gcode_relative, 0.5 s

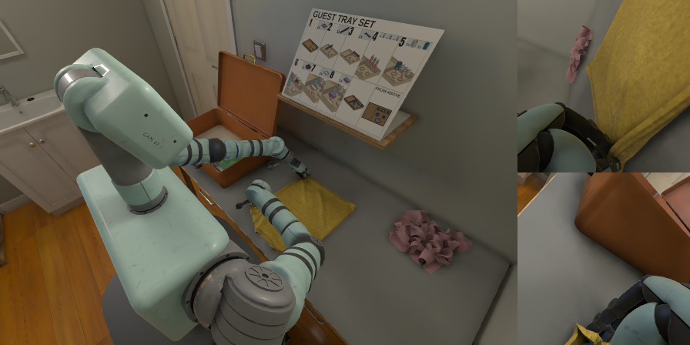R 351 187 13, 0 0 -100, 47 88 0, 6, tips 13 24 103, 18 43 106, 3 42 106. L 614 140 13, 34 -5 -94, -21 97 -13, 0, tips 14 -37 101, 18 -48 104, 3 -46 103. Base. Camera 5 -332 836, 42 55 -72, 75 -66 -7

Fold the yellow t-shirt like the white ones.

T1 G91 G1 X-0.2 Y-0.3 Z0.2 A0.0 B0.0 C0.0 S0.0
T1 M100 (thumb) 5.3 43.3 -20.6
T1 M100 (index) -3.5 -25.3 -16.3
T1 M100 (middle) 1.7 -13.1 -8.7
T2 G91 G1 X-0.3 Y-0.3 Z0.3
T2 M100 (thumb) 0.4 -1.0 -0.5
T2 M100 (index) -0.2 2.5 -0.2
T2 M100 (middle) 0.5 1.4 0.7
